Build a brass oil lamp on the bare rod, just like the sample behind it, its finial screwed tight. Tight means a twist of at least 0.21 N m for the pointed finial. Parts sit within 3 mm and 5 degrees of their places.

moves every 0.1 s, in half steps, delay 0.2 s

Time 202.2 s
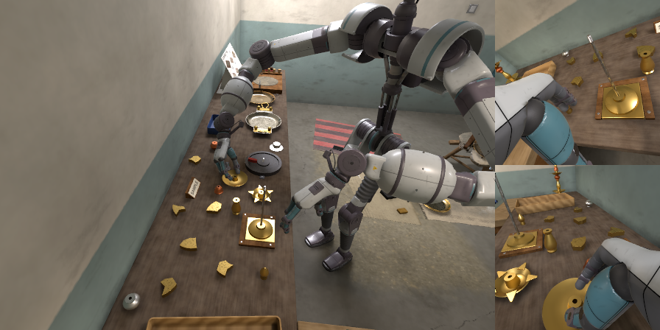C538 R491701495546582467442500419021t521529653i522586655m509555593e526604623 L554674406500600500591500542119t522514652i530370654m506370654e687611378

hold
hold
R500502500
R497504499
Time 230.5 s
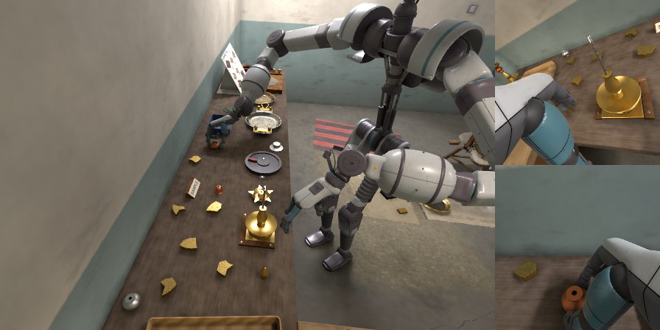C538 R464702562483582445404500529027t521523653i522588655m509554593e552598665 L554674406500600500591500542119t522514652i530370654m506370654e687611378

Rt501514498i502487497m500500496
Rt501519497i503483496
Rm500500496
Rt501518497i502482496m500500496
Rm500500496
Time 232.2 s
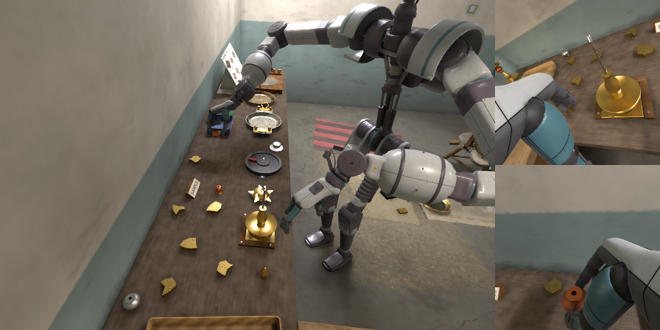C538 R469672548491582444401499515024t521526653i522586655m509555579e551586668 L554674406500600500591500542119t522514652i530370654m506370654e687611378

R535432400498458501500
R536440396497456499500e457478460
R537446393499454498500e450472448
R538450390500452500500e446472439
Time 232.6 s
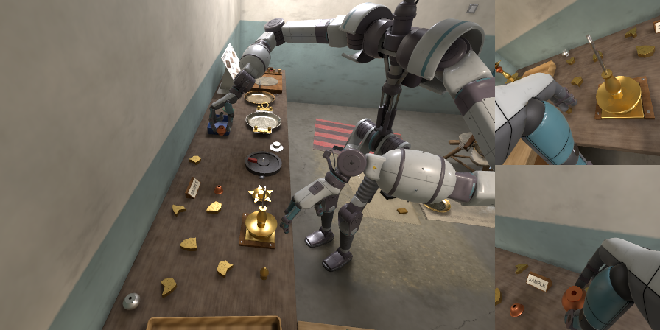C538 R477658527508582443401500485024t521526653i522586655m509555579e544582662 L554674406500600500591500542119t522514652i530370654m506370654e687612378

R537454388498450501500e441468430
R536462387500450500500
R535460385500452500500
R537462384500452500500
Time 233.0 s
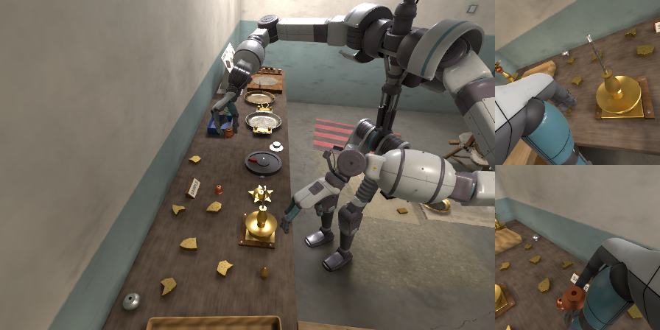C538 R486649503528582451413500451024t521526653i522586655m509555579e531576647 L554674406501600500591499542119t522514652i530370654m506370654e687612378

R539468383500452500500
R540470380500452500500
R542472380499454498500e460524384
R542474380497458499500e466524377
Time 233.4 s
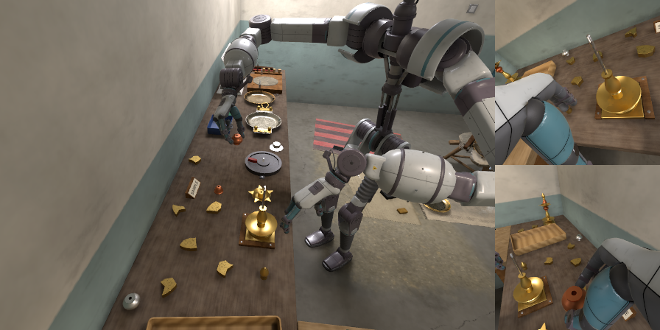C538 R495641478544582464436500423024t521526653i522586655m509555579e520575625 L554674406500600500591500542119t522514652i530370654m506370654e687612378

R542478380498462501500e473524374
R544482381500464500500e481524368
R546486380500468500500e488520364
R544492381498474501500e496518367
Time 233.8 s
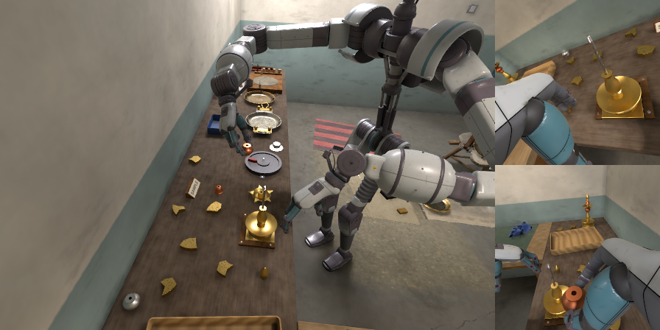C538 R505637452553582479463500407024t521526653i522586655m509555579e514581597 L554674406500600500591500542119t522514652i530370654m506370654e687612378

R543502383499480503500e503516373
R537510399499490503500e509512395
R531516420e510510421
R519518451e509510452
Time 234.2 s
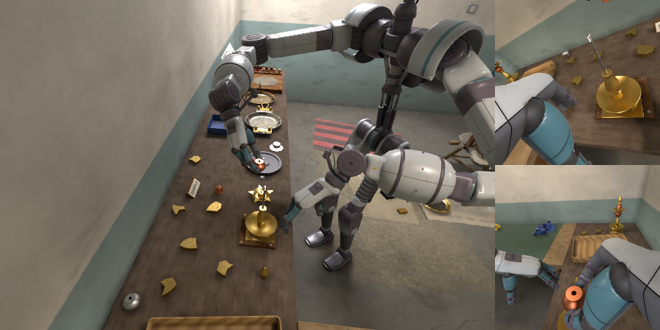C538 R515637427556582488478500402024t521526653i522586655m509555579e515584570 L554674406500600500591499542119t522514652i530370654m506370654e687612378

R511516475e504508474
R503506492e500502491
hold
hold
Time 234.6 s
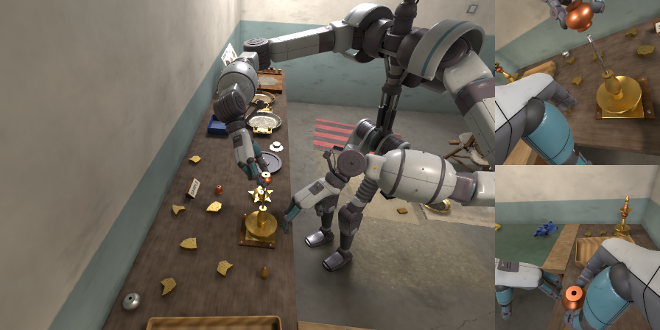C538 R518641420556582487478500403024t521526653i522586655m509555579e516586562 L554674406500600500591500542119t522514652i530370654m506370654e687612378

hold
hold
R500502500501500497500
R500506500500500496500
R500510500500500496500
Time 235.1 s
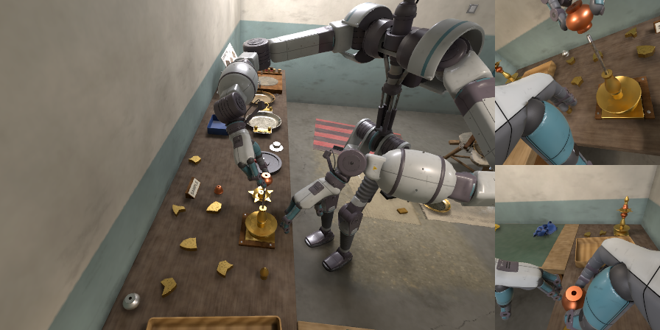C538 R518641420555582487477500403024t521526653i522586655m509555579e516586563 L554674406500600500591500542119t522514652i530370654m506370654e687611378

R498510501500500496500
R498508501
R501508502
R501508502
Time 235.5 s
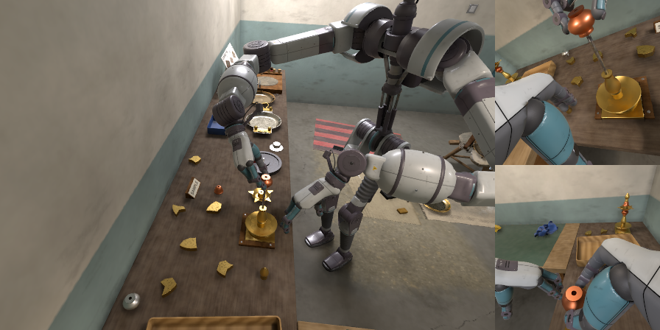C538 R518643420558580487477501403024t521526653i522586655m509555579e517589562 L554674406500600500591500542119t522514652i530370654m506370654e687611378

R500510500
R500510500
R500508500
hold
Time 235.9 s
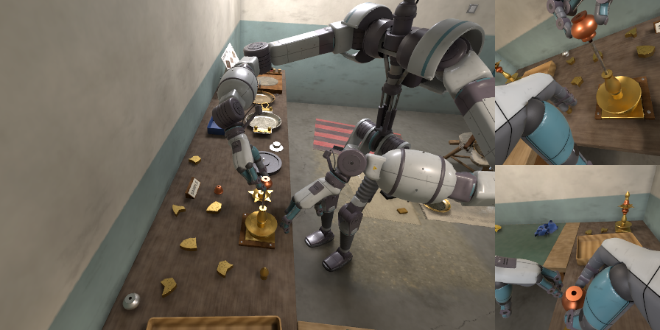C538 R518646420558580487477501403024t521526653i522586655m509555579e517590562 L554674406500600500591500542119t522514652i530370654m506370654e687611378

hold
R500498500
hold
R500502500
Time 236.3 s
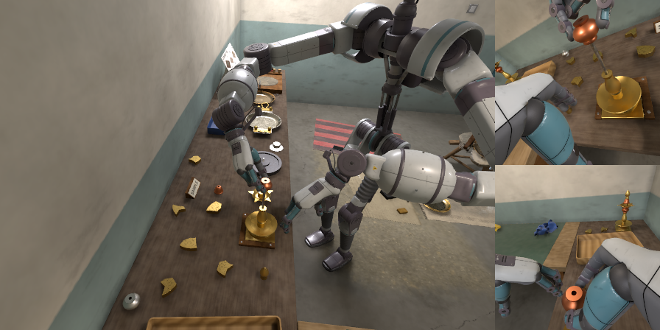C538 R518647420558580487477501403024t521526653i522586655m509555579e517591562 L554674406500600500591500542119t522514652i530370654m506370654e687611378

R500512500
R500528500
R501554502e508528494
R500572500e511536491
R500574500e513540490
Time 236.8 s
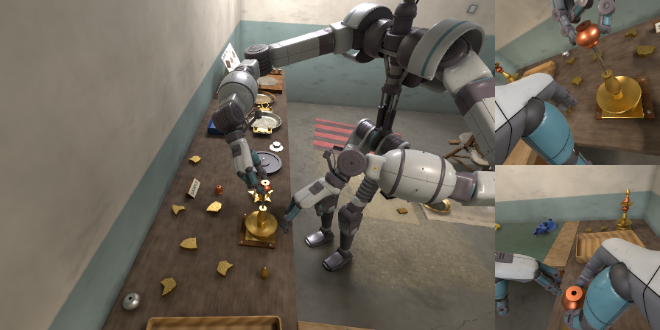C538 R518651420558580487477501403024t521526653i522586655m509555579e518595561 L554674406500600500591500542119t522514652i530370654m506370654e687611378

R500564500e513538490
R498544501e510526493
R500530500t503513498i502486497e506516495
R500514500t501505499i501495499
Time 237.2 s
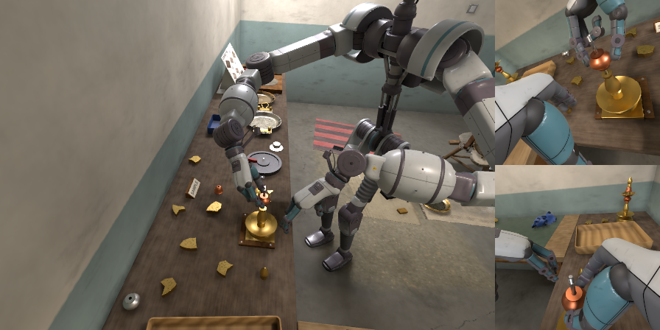C538 R518667420559580487477501403024t521526653i522586655m509555579e521603559 L554674406500600500591500542119t522514652i530370654m506370654e687611378

Rt499500500i500501500
Rt499500500
Rt500499500i500501500
hold
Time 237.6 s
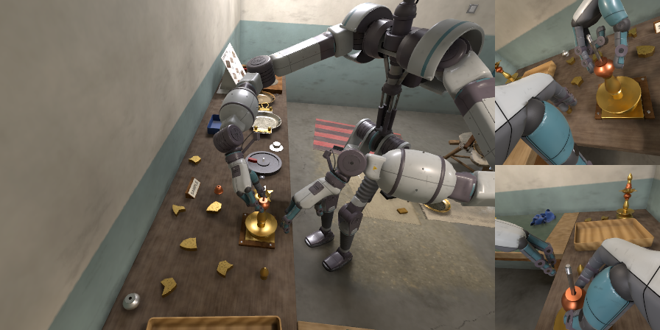C538 R518669420558580487477501403027t521525653i522588655m509555579e521603559 L554674406500600500591500542119t522514652i530370654m506370654e687612378

Rt500497500i499503500
Rt500494500i499508500m500499504
Rt500491500i499510499m500500507
Rt500494500m500500507
Rt500498500m500500508
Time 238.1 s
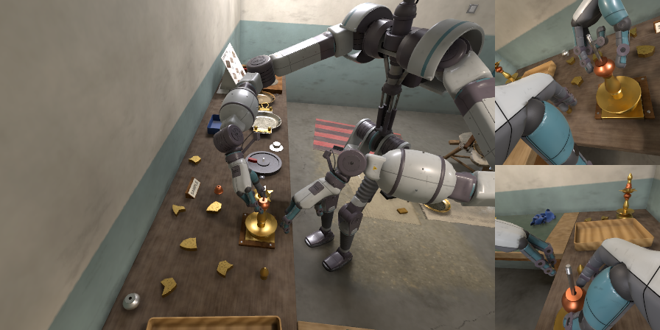C538 R518669420558580487477501403036t521518653i521596655m509554583e521603559 L554674406500600500591500542119t522514652i530370654m506370654e687612378

Rm500500507
hold
Rt500501500
hold
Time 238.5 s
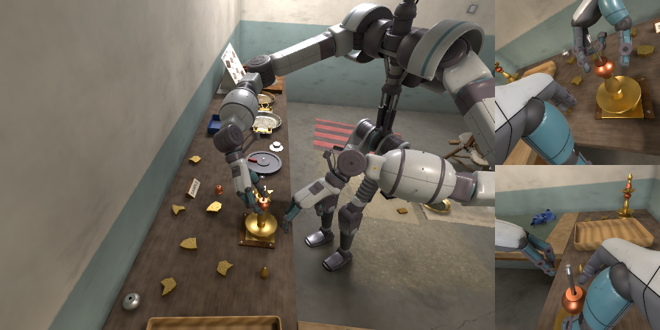C538 R518669420558580487477501403040t521516653i521599654m509555592e521603559 L554674406500600500591500542119t522514652i530370654m506370654e687612378

hold
R483492506
R462482513
R437472531
R420468552t500502500i500498500e490482531
R426474583500510500500t500505500i500495500e481478575
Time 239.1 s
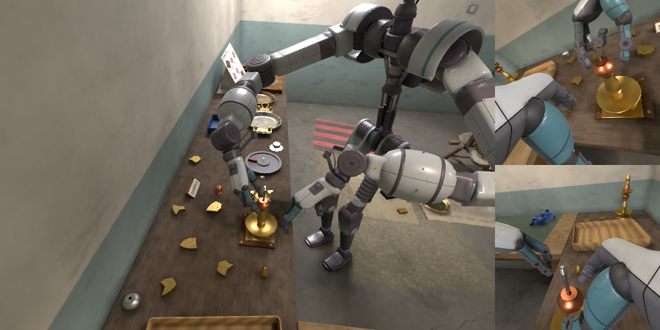C538 R512667422558580487477501403040t521517653i521599654m509555592e521602560 L554674406500600500591500542119t522514652i530370654m506370654e687612378

R446484607498520501500t500508500i501492500e479478622
R474502626499530503500t500510500i501490500
R497510631501536502500t500511500i501490500
R513520628500540500500t500502500i500497500
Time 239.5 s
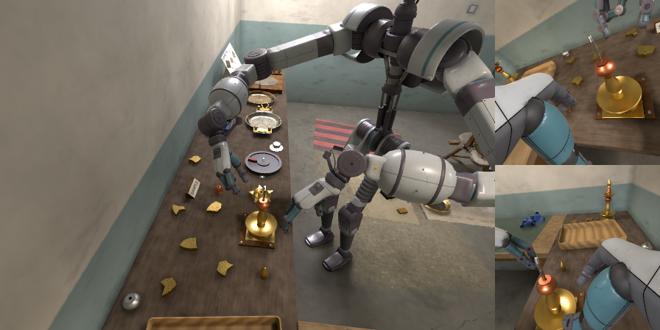C538 R498663441556581481467500405031t521523653i522593654m509555592e517597584 L554674406500600501591499542119t522514652i530370654m506370654e687612378

R524530619500540500500t500498500i500501500e512452640
R528536595500532500500t501500500i500499500e511450601
R526534572500524500500t500501500i500500501
R525538559501522497500t501508499i501493499m500499499
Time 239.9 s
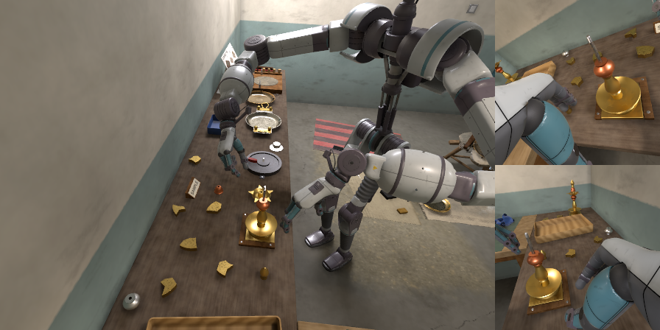C538 R501668467546582466441499419024t521527653i522588654m509555592e519588614 L554674406500600500591500542119t522514652i530370654m506370654e687611378

R527544549501520497500t500502500i500499500m499500501
R532558536502518499500i500499500
R533570524502516499500t500505499i501494499m500500499e533578533
R525562511500512500500t499500500i499500500m501500500e525566515
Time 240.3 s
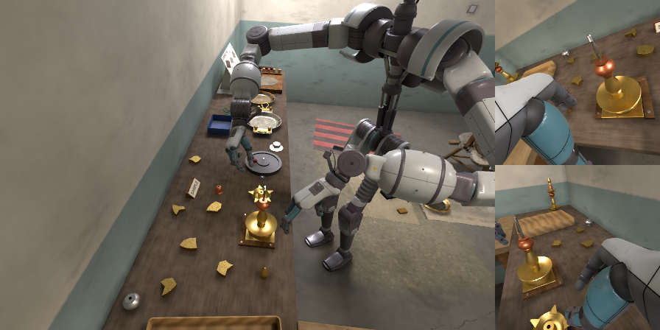C538 R506677479540582459429500430017t522532653i523584654m508554592e523591624 L554674406500600500591500542119t522514652i530370654m506370654e687611378

R517546494t500506499i500495499m500500499
R509530491t500498501i500503501m500500501
hold
R500500500
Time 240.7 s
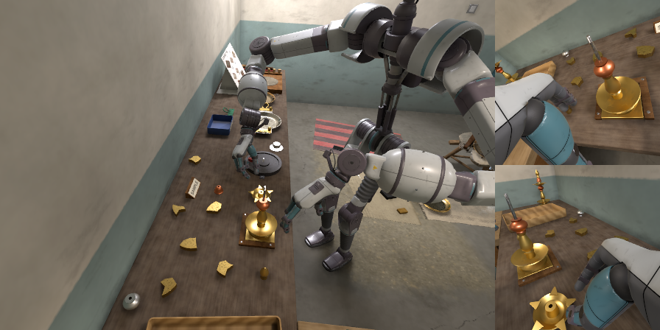C538 R511689480538582456424500435013t522535653i523581654m509554592e526602626 L554674406500600500591500542119t522514652i530370654m506370654e687612378

Rt500499500
hold
hold
R508504488
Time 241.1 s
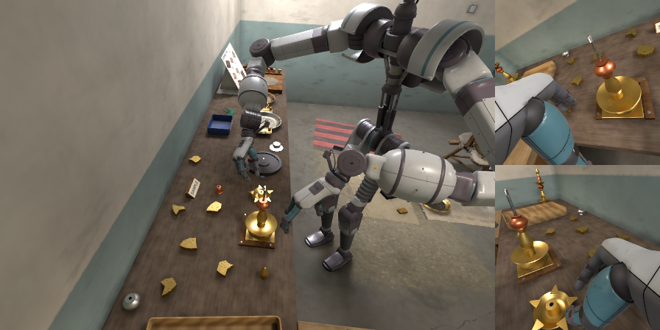C538 R511690480537582456424500435017t522532653i523584655m509554593e527602626 L554674406500600500591500542119t522514652i530370654m506370654e687612378

R518510476
R527518468
R530522464500502500500
R532530463
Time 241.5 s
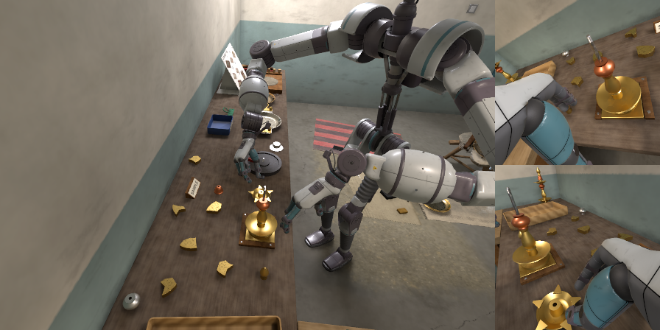C538 R514691477537582456424500435017t522532653i523584655m509554593e527606623 L554674406500600500591500542119t522514652i530370654m506370654e687612378

R525536469
R517536479499502503500e511536482
R508532490e510526489
R505518496e506516495
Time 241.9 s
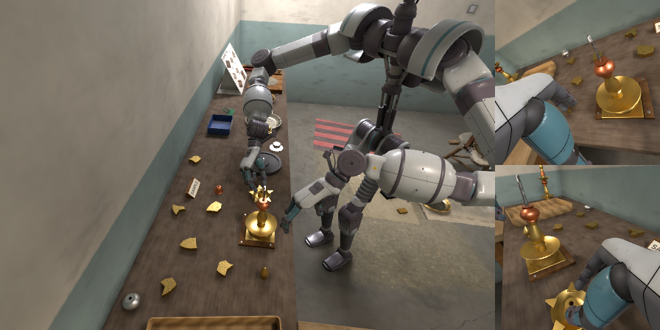C538 R520698470537582456423500436017t522532653i523584655m509554593e530616618 L554674406500600500591500542119t522514652i530370654m506370654e687612378

R500506500500500500500e504506498
hold
hold
hold
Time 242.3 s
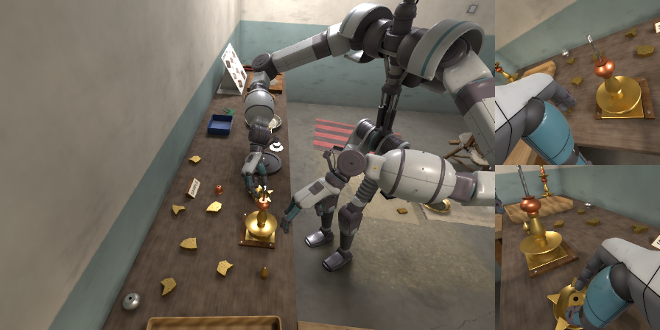C538 R520701469536582456423500436017t522532653i523584655m509554593e531617617 L554674406500600500591500542119t522514652i530370654m506370654e687611378

R500504500
R498506501
R500508500
R500506500
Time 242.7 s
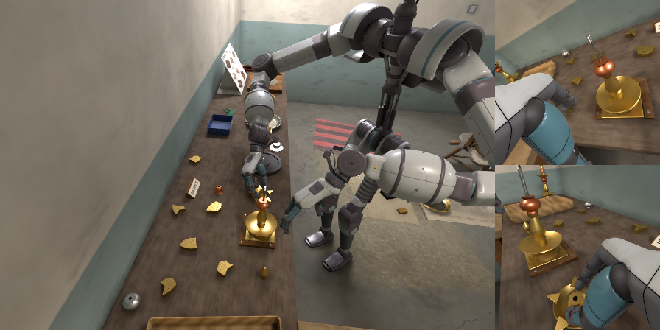C538 R520702469536582456423500436017t522532653i523584655m509554593e531618617 L554674406500600500591500542119t522514652i530370654m506370654e687611378

R500506500
R500506500i499500500
R500500500
Rt498499500
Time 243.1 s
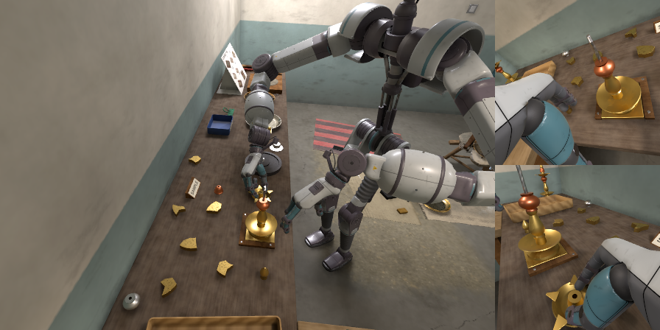C538 R520703469536582456423500436016t523533653i523584655m509554593e531618617 L554674406500600500591500542119t522514652i530370654m506370654e687611378

hold
hold
Rt498499500
hold
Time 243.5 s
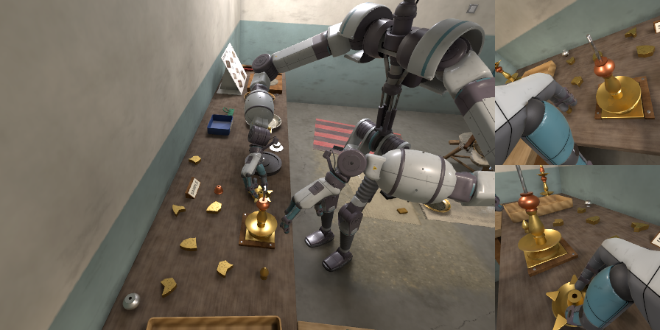C538 R520703469536582456423500436016t522532653i523584655m509554593e531618617 L554674406500600500591500542119t522514652i530370654m506370654e687611378

hold
R500504500
R500506500t499500500i500498500
Rt500504500i501495500
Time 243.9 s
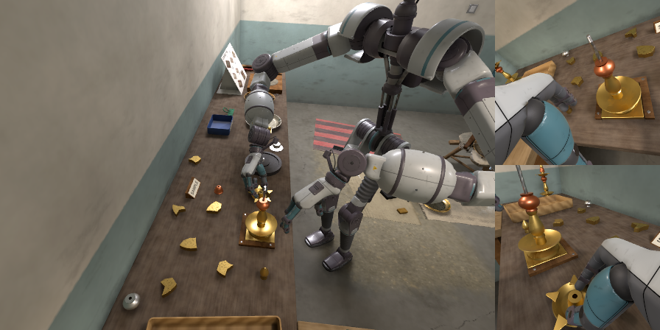C538 R520703469537582456423500436016t522532653i523584655m509554593e531618617 L554674406500600500591500542119t522514652i530370654m506370654e687611378

R502506499i501494500
Rt499504500i501494500
Rt499503500i500499500
Rt498500500i500496499
Rt499508498i502488497m500500498
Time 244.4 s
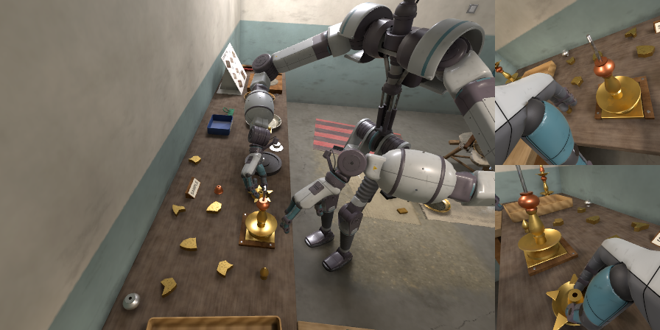C538 R520703469537582456423500436010t523536653i523580655m509554593e531618616 L554674406500600500591500542119t522514652i530370654m506370654e687611378

Rt500516495i503480494m500499496
Rt501521493i504477492
Rm500500496
Rt500521493m500500496
Rm500500496
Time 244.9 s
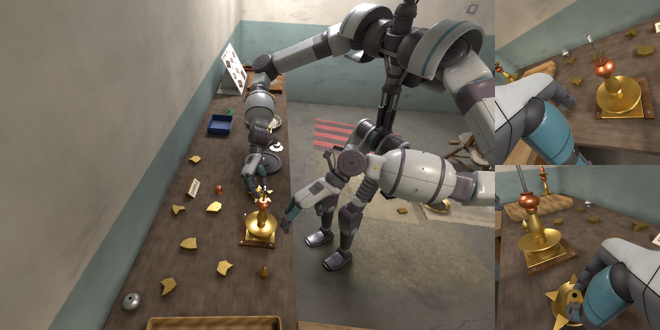C538 R520704469536582456423500436007t523537653i524577655m509554588e531619616 L554674406500600500591500542119t522514652i530370654m506370654e687611378

Rm500500496
R500502500
R500488500t501521494i503478492m500500496
R500470500
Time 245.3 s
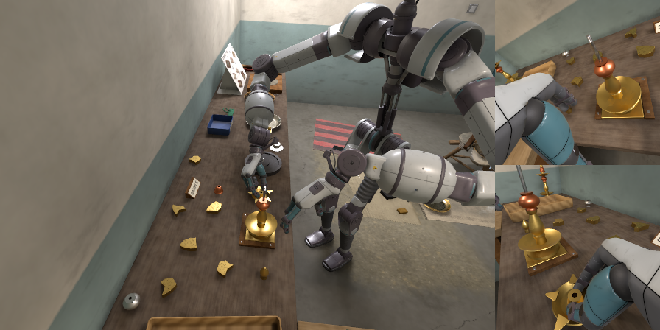C538 R520704469536582456423500436007t523538653i524577655m509554583e531619617 L554674406500600500591500542119t522514652i530370654m506370654e687611378

R499438498t502519494i503480493m500501497
R498410496500502500500m500501498
R501390488500504500500t503519494m500501498e480452509
R501382482500504500500t504521493i504478492m500501499e477446502
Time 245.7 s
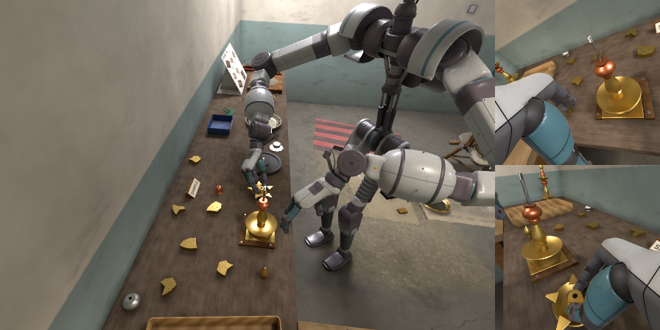C538 R520691469536582455423500437008t521537653i524577655m509555580e529614619 L554674406500600500591500542119t522514652i530370654m506370654e687611378

R498382472500504500500e476450491
R498382461502504499500e475454479
R499388450502504499500e474458462
R498392439500506500500e472460449
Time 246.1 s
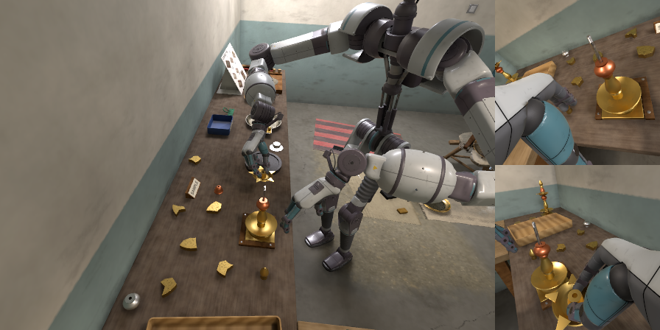C538 R520666463534582454420500440008t522538653i525577655m509556579e524604617 L554674406500600500591500542119t522514652i530370654m506370654e687611378

R497400427500506500500e472466434
R496412416500504500500e472470420
R495430403500504500500e475476403
R495450392500504500500e484486393
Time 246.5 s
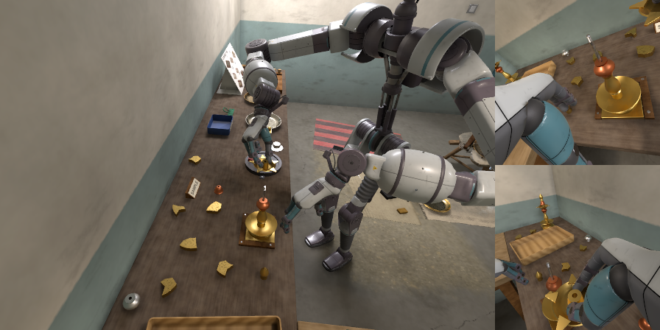C538 R519644447533582453418500443008t522538653i525577655m509556579e518596604 L554674406500600500591500542119t522514652i530370654m506370654e687612378

R495482399500504500500e493500398
R495510412e500510414
R497524440e504518441
R498520468e505516467
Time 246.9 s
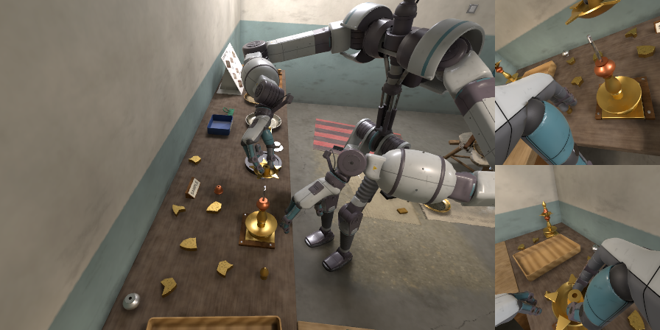C538 R518639426532582453417501445008t522538653i525577655m509556579e516594582 L554674406500600500591499542119t522514652i530370654m506370654e687612378

R497510488t504521494e503510488
Re504504498
hold
hold
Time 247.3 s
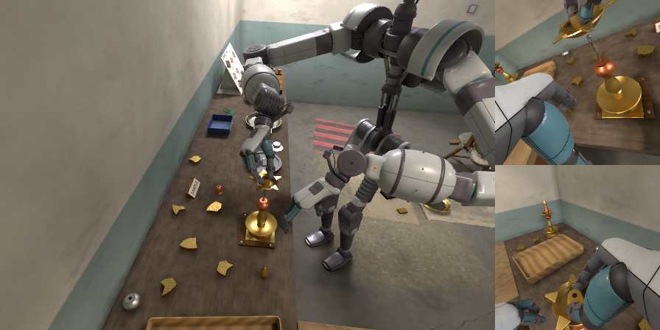C538 R518642421532582452417500445008t523537653i525577655m509556579e517596577 L554674406500600500591500542119t522514652i530370654m506370654e687611378

hold
hold
R500500500500502500500
R501504502500506500500
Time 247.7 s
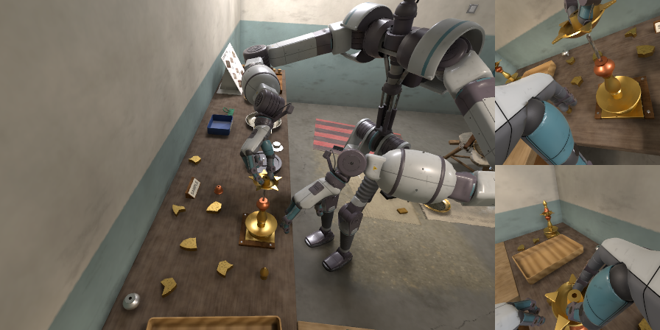C538 R518642421532582452417500445008t523537653i525577655m509556579e517597577 L554674406500600500591500542119t522514652i530370654m506370654e687611378

R503508501500508500500
R503510501501510497500t504522493i502479493
R501508502501510497500
R500508500502506499500
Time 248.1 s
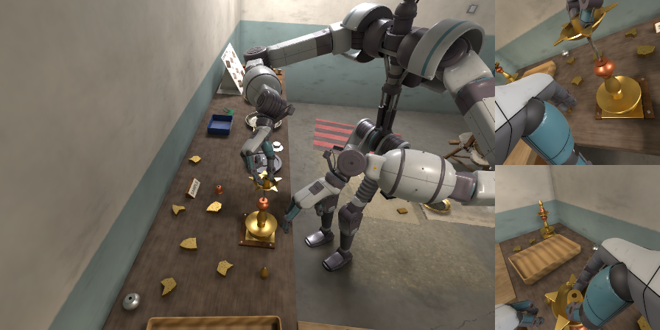C538 R518643421530582451414501450008t523537653i524577655m509556579e518599577 L554674406500600500591500542119t522514652i530370654m506370654e687611378

R500508500502504499500
R500510500
R500510500
R500510500
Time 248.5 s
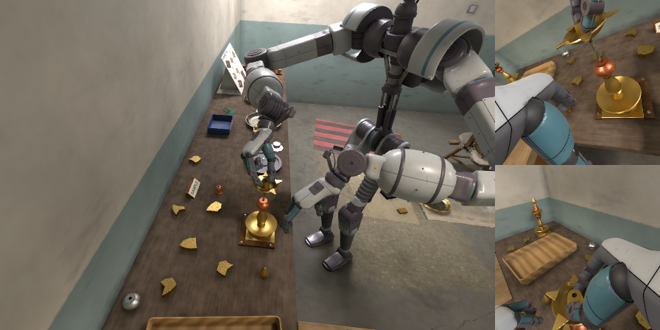C538 R518645421529582451412502453008t524538653i523577655m509556579e518601576 L554674406500600500591500542119t522514652i530370654m506370654e687611378

R500510500
R501510502e498500501
R501506502
R500502500
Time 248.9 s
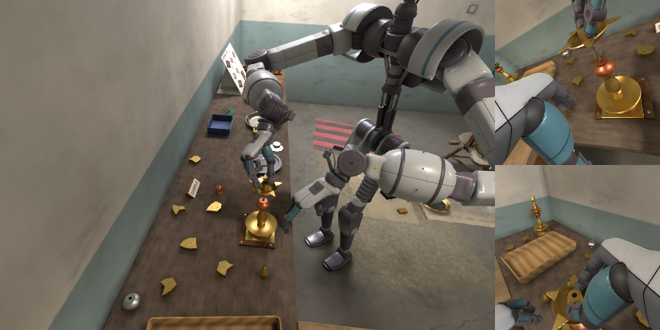C538 R518648421529582451412502453008t524538653i523577655m509556579e519602576 L554674406500600500591500542119t522514652i530370654m506370654e687611378

hold
hold
hold
R500514500
R500530500
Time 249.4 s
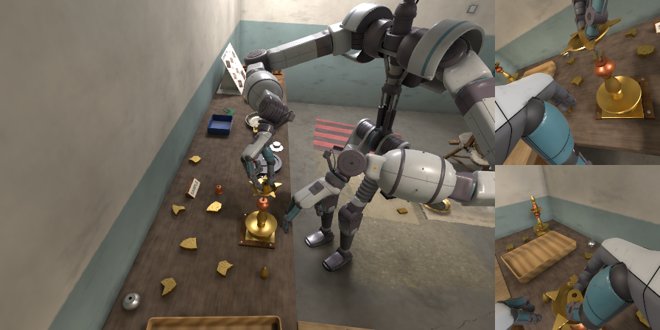C538 R518648421529582451412502453008t524538653i523577655m509556579e518602576 L554674406500600500591500542119t522514652i530370654m506370654e687611378

R501548502
R500554500e511526499
R500546500e508520498
R500528500t502516495i503484495e506514499
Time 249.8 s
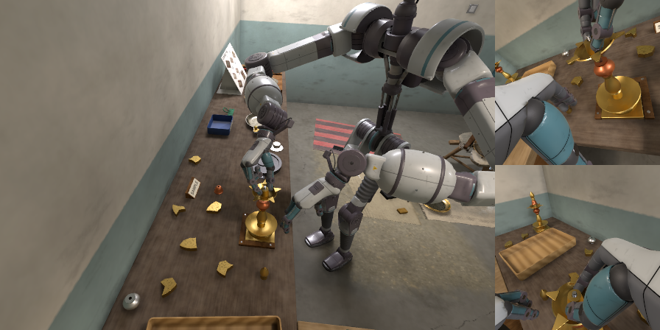C538 R518658422529582451412502453008t524538653i523577655m509556579e520607576 L554674406500600500591500542119t522514652i530370654m506370654e687611378

R500516500t501506499i501495499e504508498
Rt500499500i500501500
hold
Ri499501500
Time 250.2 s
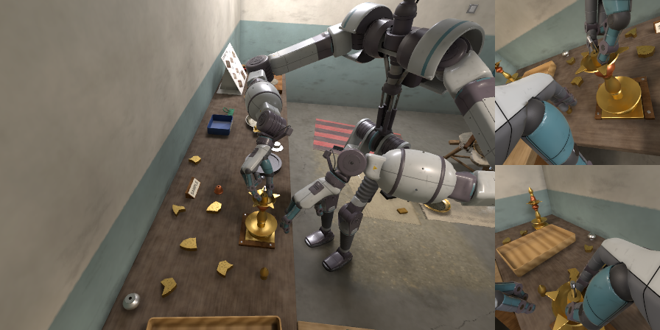C538 R518661422528582450412502453010t524536653i524578655m509556579e521608576 L554674406500600500591500542119t522514652i530370654m506370654e687611378

Rt500500499
Rt500498500i499503500
Rt500494500i499508500m500499503
Rt499493500i499509499m500500505
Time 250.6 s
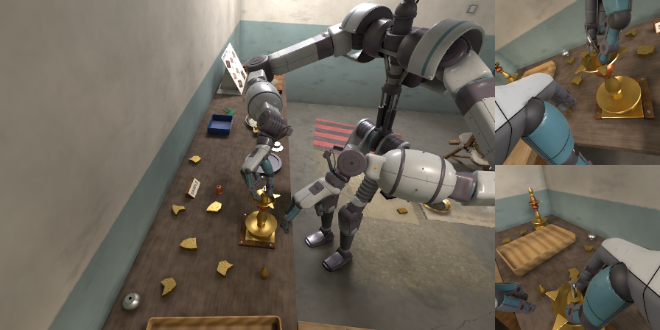C538 R518661421528582450412502453012t523535653i523579655m509556579e521608576 L554674406500600500591500542119t522514652i530370654m506370654e687611378

Rt498496500i499509499m500499510
R500502500t497496501i499507500m500499509
R500496500t497498501i499505501m499499508
R500492500t498501500i499501501
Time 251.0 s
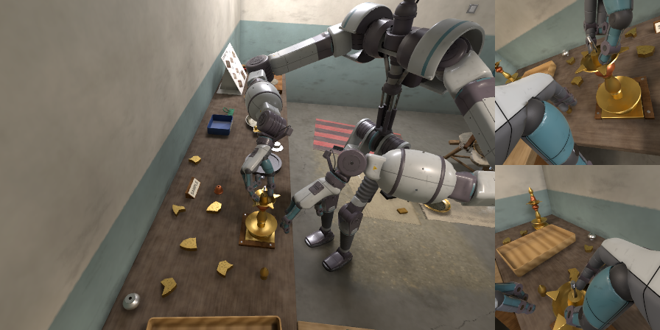C538 R518661421528582450412502453017t523532653i523585653m509554588e521608576 L554674406500600500591500542119t522514652i530370654m506370654e687611378

Rt500508498i501493499m500500499
R499496498t501512498i502488498m500500496
Rt500496501i500501501m500501502
R498498501m500500503
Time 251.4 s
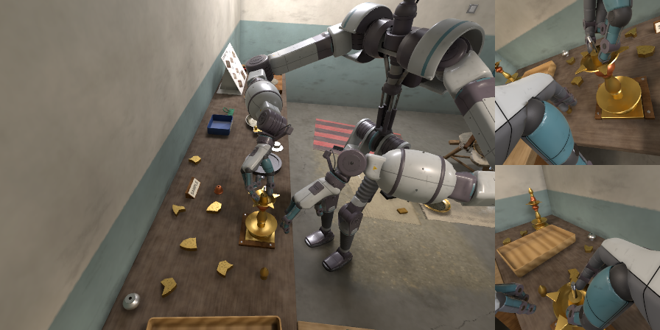C538 R518660421529582451412502453009t522538652i523580653m509554590e521608576 L554674406500600500591500542119t522514652i530370654m506370654e687611378

R497498503t500491501
R492494517t500497500m500500501
R483486534
R468478563t500501500e489476562
